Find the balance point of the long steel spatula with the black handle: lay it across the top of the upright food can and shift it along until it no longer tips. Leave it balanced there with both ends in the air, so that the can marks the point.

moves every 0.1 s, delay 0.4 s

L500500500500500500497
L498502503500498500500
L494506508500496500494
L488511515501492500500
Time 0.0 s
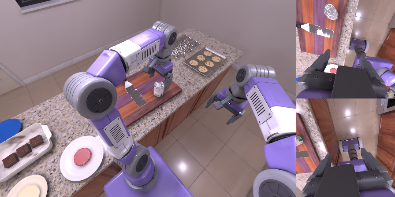C555 R577626318500600500565500424094e563567244 L512615354500600500565500424094e466560296

L482517521501488500496
L478521527501485500500
L476524531501484500497
L475524533502483500500
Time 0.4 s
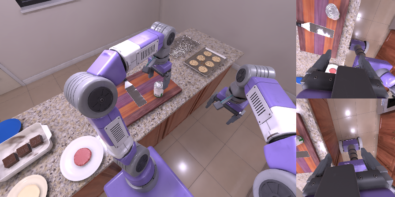C555 R577626318500600500565500424094e563567245 L511616357500600500568500427088e466560296

L474525532502482500497
L473525532502482500500
L473525532502482500497
L474525533502482500500
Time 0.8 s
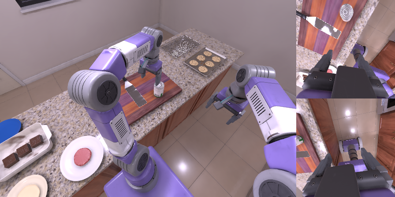C555 R577626318500600500565500424094e563567244 L501626369500600501583501444081e467561300

L474524533502482500496
L474524532502482500500
L474525532502482500497
L474525532502483500500
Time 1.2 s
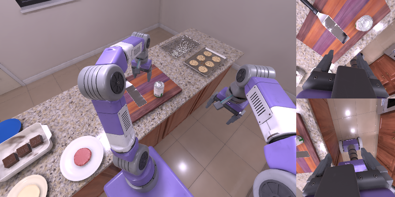C555 R577626318500600500565500424094e563567244 L489637383499600503595502469075e470564308

L474525533502483500500
L474526532502482500500
L474526532502482500500
L474527531502482500500
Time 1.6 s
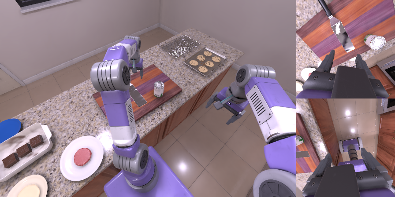C555 R577626318500600500565500424094e563567245 L478647397498600505600502496068e472569320

L475529530502482500497
L476531529502482500500
L478533528502483500500
L482533524502484500500
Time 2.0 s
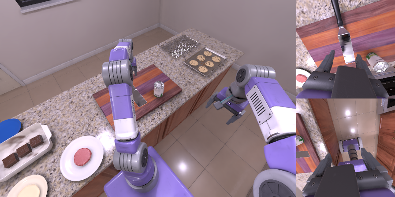C555 R577626318500600500565500424094e563567244 L466659411497600507597502522068e473580333

L486533517502485500500
L492528510502490500500
L497521505501496500500
L500512502
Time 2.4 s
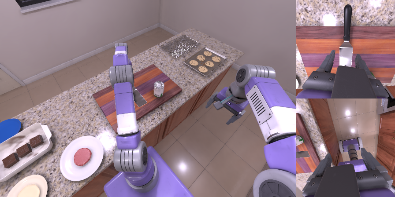C555 R577626318500600500565500424094e563567244 L456673423495600507588501547065e472596345

hold
L500501500
hold
hold
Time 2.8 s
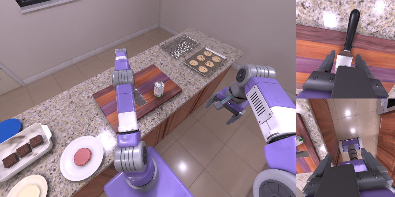C555 R577626318500600500565500424094e563567244 L453683427494599508582500558065e471607350

L501504500
L501510500500500500488
L501518501
L501525502
L501527502
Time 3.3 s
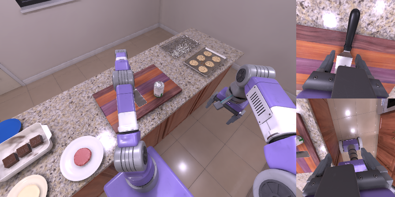C555 R577626318500600500565500424094e563567244 L453684427494599508582500558065e471608351

L501523501
L501516501
L501510501500500500460
L500505501500500500460
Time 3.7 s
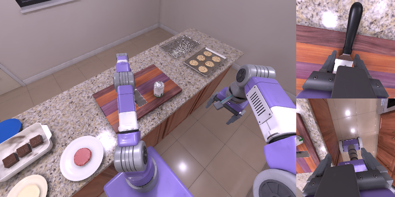C555 R577626318500600500565500424094e563567244 L453693427494599508582500558053e472611352

L500502500500500500460
hold
hold
hold
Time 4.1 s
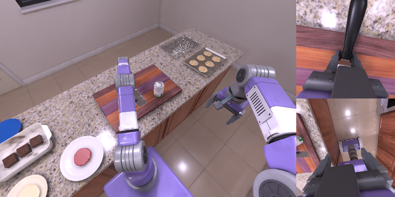C555 R577626318500600500565500424094e563567245 L454699428494599508582500558037e472616353

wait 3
L501495498500501500500
L503486498500502500500
L507474498500505500500
L512466495499509500500
L519460494499512500500
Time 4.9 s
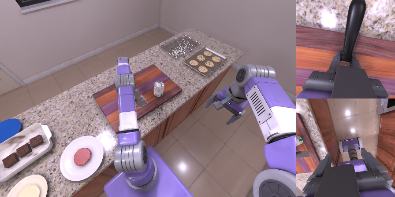C555 R577626318500600500565500424094e563567245 L454699428494599508582500558033e472616353

L526458492499513499500
L533461490499514499500
L538466488499515500500
L542471487500514500500
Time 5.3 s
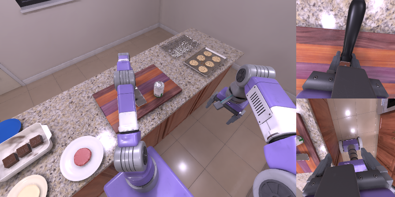C555 R577626318500600500565500424094e563567244 L457688426494599509587500549033e473608351

L543476487500513500500
L539482488499512500500
L533486490499510499500
L524490493499507499500
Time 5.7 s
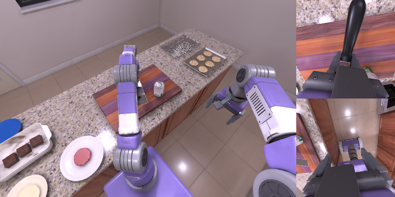C555 R577626318500600500565500424094e563567244 L472672422497599510596500529033e477595345

L515494495499505500500
L508497497
hold
hold
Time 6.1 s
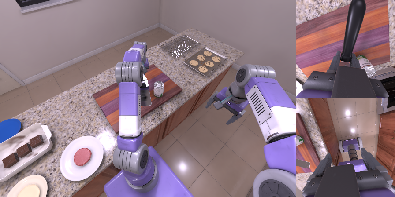C555 R577626318500600500565500424094e563567244 L488664418499599511599500513033e482587339

hold
L507501501
L516502502
L528503504
L536504506
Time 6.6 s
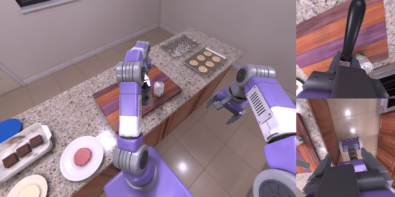C555 R577626318500600500565500424094e563567244 L491663417499599510600500509033e483585339

L542506508
L542508508
L533512506
L522514503
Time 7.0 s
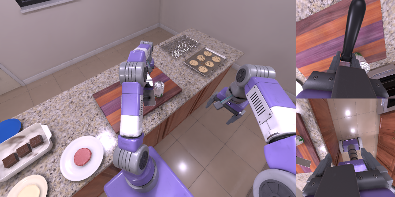C555 R577626318500600500565500424094e563567244 L498664418499599510600500510033e487587340

L510512501
L503508500500500500523
L500504500
L500502499
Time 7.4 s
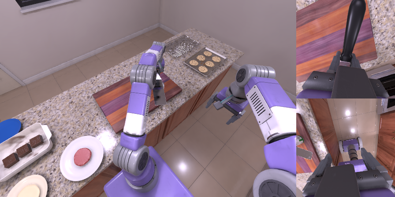C555 R577626318500600500565500424094e563567244 L514668421499599510600500510033e496595344

hold
hold
hold
hold
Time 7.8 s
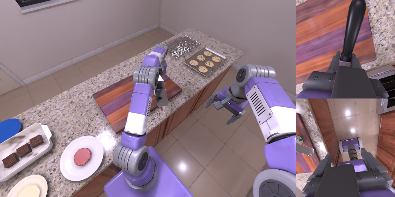C555 R578626318500600500565500424094e563567244 L517672422499599511600500510035e498597345

hold
L500492500500500500512
L500482499500500500523
L500468498
L499459495500500500534
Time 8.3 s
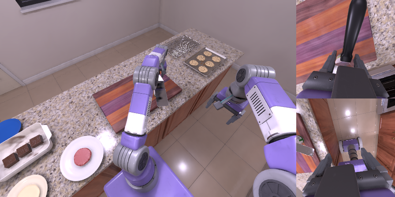C555 R577626318500600500565500424094e563567245 L517672422499599510600500510056e498597345

L497455486
L494456476500500500514
L492463469
L492473467
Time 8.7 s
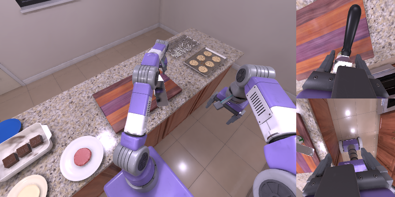C555 R577626318500600500565500424094e563567244 L517662421499599510600500510072e497595344

L494483473
L496490482
L498496491
hold
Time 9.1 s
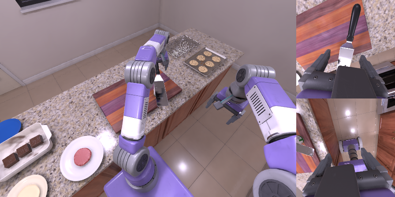C555 R577626318500600500565500424094e563567245 L515646412499599511600500510094e493582335

L500500500
hold
hold
hold
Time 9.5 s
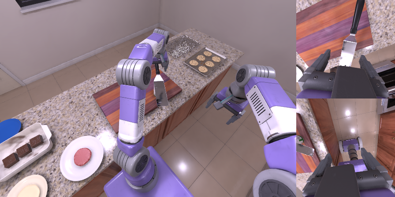C555 R577626318500600500565500424094e563567245 L513641403499599511600500510094e488574327

hold
hold
hold
hold
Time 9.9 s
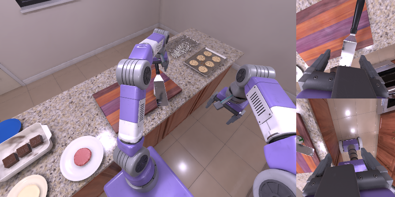C555 R577626318500600500565500424094e563567244 L513641403499599510600500510094e488574327

hold
hold
hold
hold
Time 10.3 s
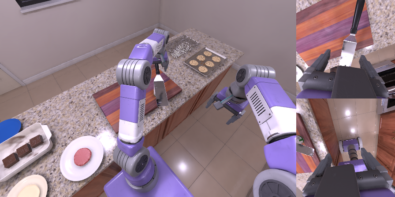C555 R577626318500600500565500424094e563567244 L513641403499599510600500510094e488574327

done
